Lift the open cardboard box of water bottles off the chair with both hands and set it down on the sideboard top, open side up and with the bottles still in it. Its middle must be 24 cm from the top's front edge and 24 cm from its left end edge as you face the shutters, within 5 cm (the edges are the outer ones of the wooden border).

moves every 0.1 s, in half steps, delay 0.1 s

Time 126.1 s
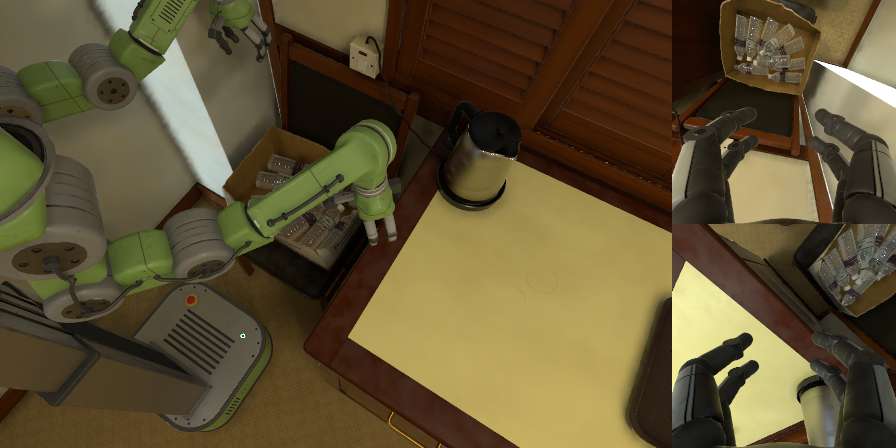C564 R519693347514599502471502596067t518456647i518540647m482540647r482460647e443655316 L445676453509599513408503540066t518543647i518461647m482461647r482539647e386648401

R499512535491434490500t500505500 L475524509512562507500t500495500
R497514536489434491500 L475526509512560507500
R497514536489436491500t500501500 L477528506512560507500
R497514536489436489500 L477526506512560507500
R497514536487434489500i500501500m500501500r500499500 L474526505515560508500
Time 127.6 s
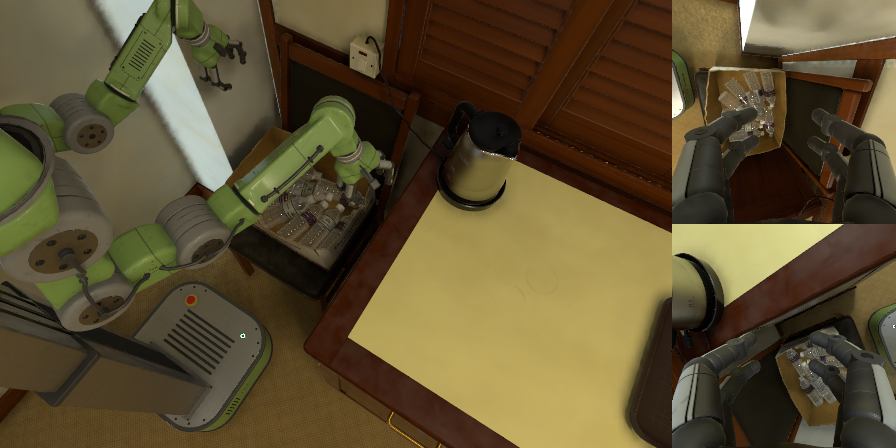C564 R518707376534594505424530443060t518462647i518538647m482538647r482462647e438658323 L428700459519594529552466578060t518538647i518462647m482462647r482538647e366669391

R489518530478438489500 L478530504519558516500
R488518530478438487500 L478534502519558516500
R486520531476438488500 L478532502519558516500
R486520531474438488500 L478532502519556518500
R488518530474440488500 L478532502521556517500
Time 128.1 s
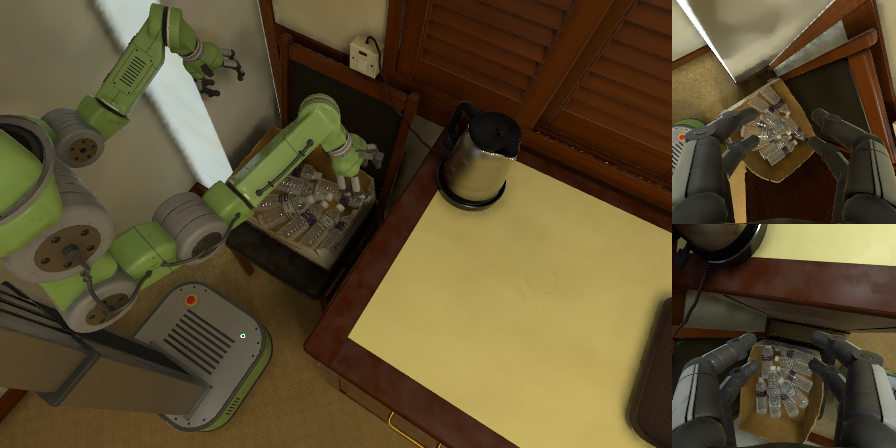C564 R515713385540591506472518406060t518462647i518538647m482538647r482462647e436659326 L423708460522592534589467532060t518538647i518462647m482462647r482538647e359675386

R487518528474440488500 L479534499521556517500
R485518529474440488500 L479534499522556519500
R483520529472440489500 L479534499522556519500
R483520529470440489500 L479534499522554519500
R483520528470440489500 L479534499522552519500
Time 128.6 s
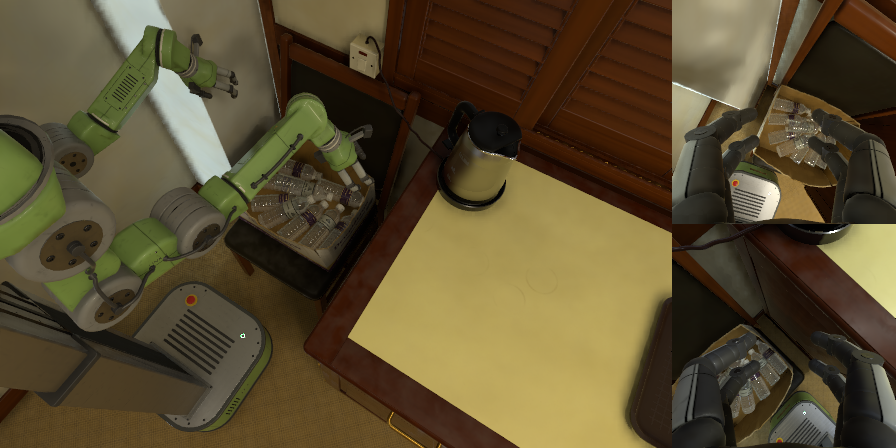C564 R512718393546589506528492404060t518462647i518538647m482538647r482462647e435660328 L418718460525589539596483477060t518538647i518462647m482462647r482538647e353679380

R484518525472444489500 L481530499519546518500
R483518523474448488500 L485522500514536515500
R485516521477456490500 L491514498509522510500
R489512513481466493500 L496504499505510503500
R494506508489480497500
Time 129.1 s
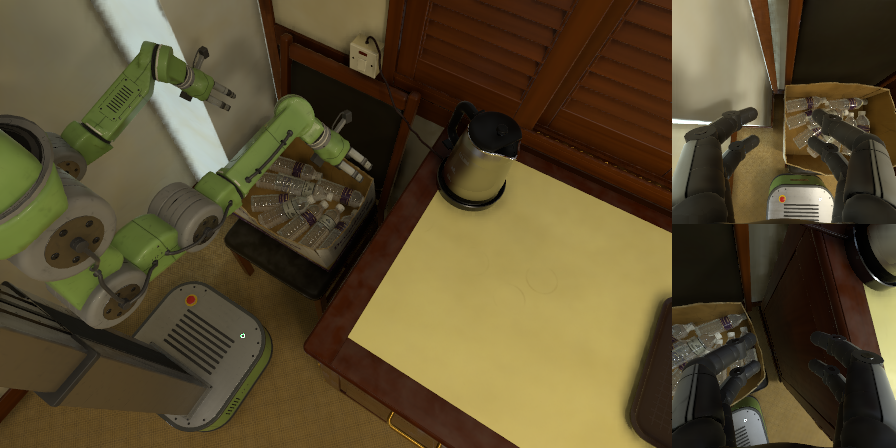C564 R508723400551586507566466433060t518462647i518538647m482538647r482462647e434660331 L415724460527587542584500446060t518538647i518462647m482462647r482538647e348682376

hold
hold
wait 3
R497496497 L497498497
hold
hold
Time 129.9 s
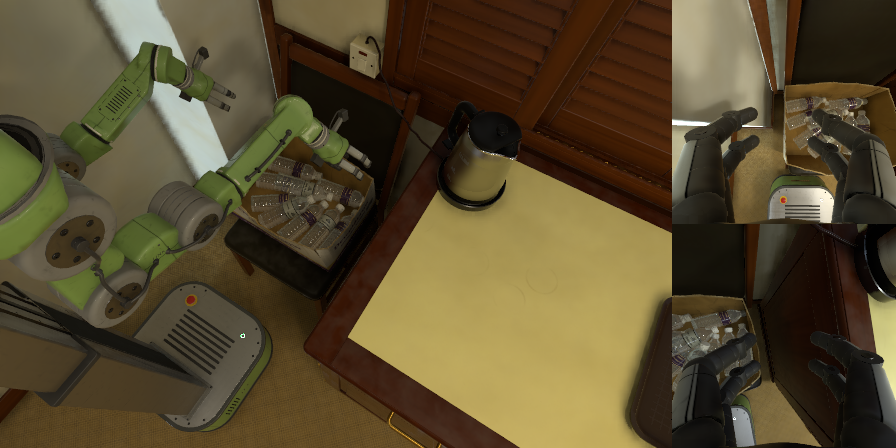C564 R508724401551586508569464438060t518462647i518538647m482538647r482462647e433660332 L415724460527586542584500446060t518538647i518462647m482462647r482538647e348682376

hold
hold
R498506499e500508500 L499504498e503506503
R498516499e500518500 L499516498e502516501
R499528498e500530500 L498528499e502530501
R499536498e501538502 L498538499e502538501
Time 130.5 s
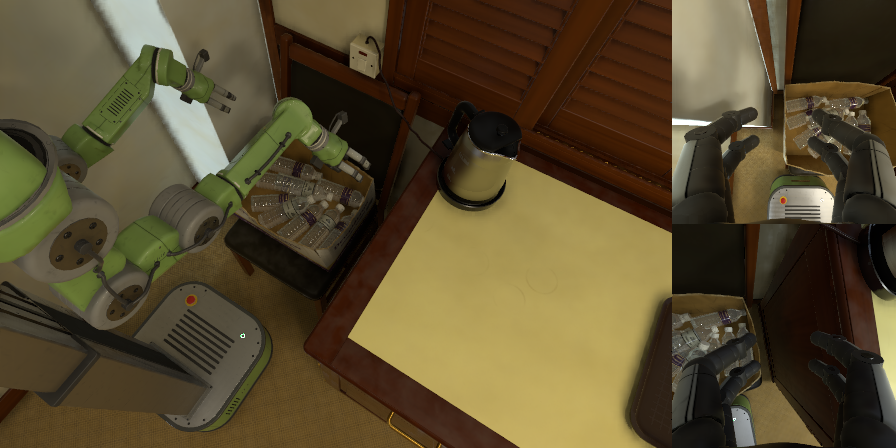C564 R508726401551586508569464438060t518462647i518538647m482538647r482462647e433662332 L415726460527586542584500446060t518538647i518462647m482462647r482538647e348684376

R499546498e501544502 L499548498e502542501
R499552498e501546502 L499552498e502542501
R498548499e501544502 L498548499e501544502
R498540499e501542502 L498540499e502544501
R498542499e501544502 L499542498e502544501
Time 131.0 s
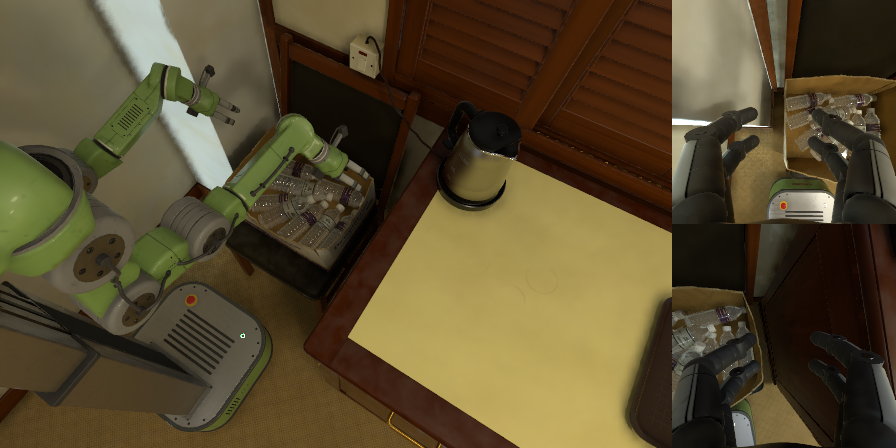C564 R508739401551586508569464438060t518462647i518538647m482538647r482462647e433673332 L414739460527587542584500446060t518538647i518462647m482462647r482538647e348695376

R499544498e501544502 L499544498e502544501
R499542498e501544502 L499542498e502544501
R499540498e501544502 L498540499e502544501
R498542499e501544502 L498542499e502544501
R498542499e501544502 L498542499e503542503
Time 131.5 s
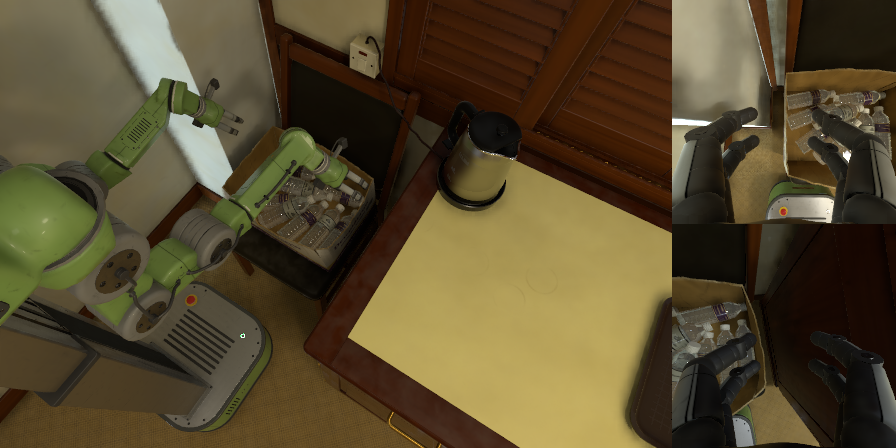C564 R508751400551586508569464438060t518462647i518538647m482538647r482462647e433685332 L414751460527586542584500446060t518538647i518462647m482462647r482538647e348707376

R498540499e501542502 L499540498e503542503
R500540500e501542502 L499540498e503542503
R500542500e501544502 L499542498e502542501
R499540498e500542500 L498542499e502542501
R499540498e500542500 L498540501e502542501
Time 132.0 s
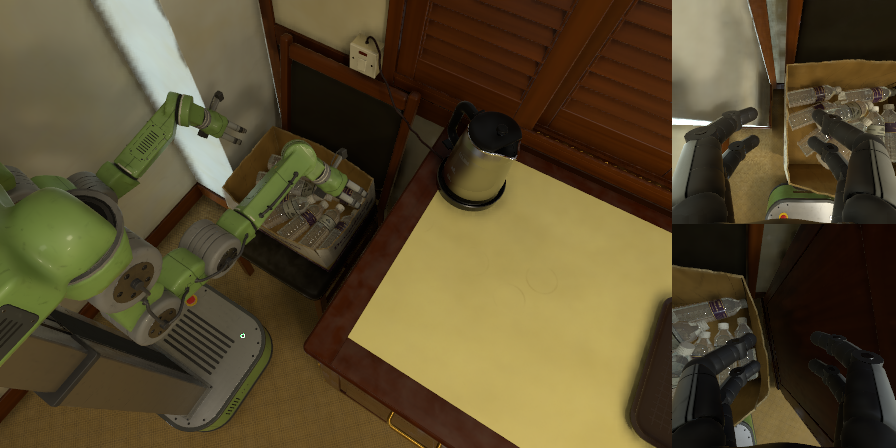C564 R508764401551586508569464438060t518462647i518538647m482538647r482462647e433699332 L415764460527587542584500446060t518538647i518462647m482462647r482538647e348721376

R498538499e500542500 L500536500e503542503
R498530499e500538500 L499530498e503540503
R499516498e500526500 L499518498e503528503
R500504500 L498506499
hold
